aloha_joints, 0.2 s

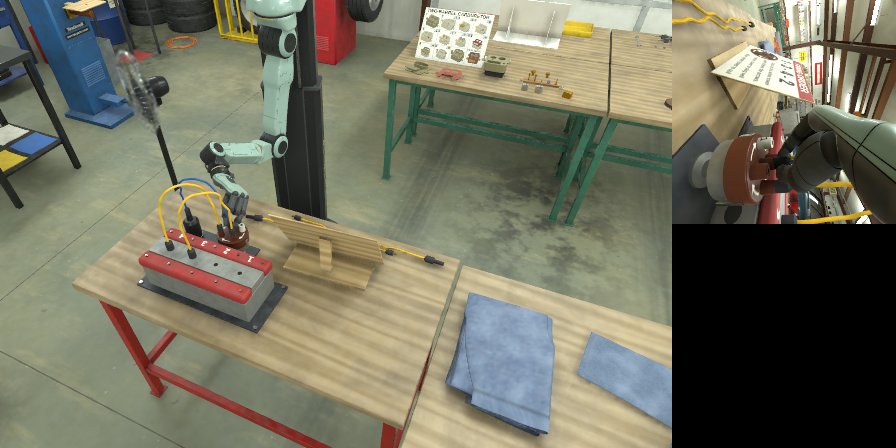R joints 28 8 111 54 -76 -98, 641 -96 153, 73 -10 -68, 36 89 26, 1, tips 13 43 147, 22 72 150, 8 54 76, -14 52 68. Torso joints 669. Base. Camera 1749 381 1186, -73 -8 -67, -9 100 -2
[0.489, 0.136, 1.935, 0.941, -1.322, -1.715, 0.01, 0.013, 0.043, 0.147, 0.022, 0.072, 0.150, 0.008, 0.054, 0.076, -0.014, 0.052, 0.068, 0.669, 0.000, 0.000, 0.000]

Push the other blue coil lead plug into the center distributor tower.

[0.488, 0.135, 1.905, 0.941, -1.310, -1.734, 0.00, 0.024, 0.076, 0.133, 0.028, 0.038, 0.134, 0.008, 0.054, 0.076, -0.014, 0.052, 0.068, 0.669, 0.000, 0.000, 0.000]
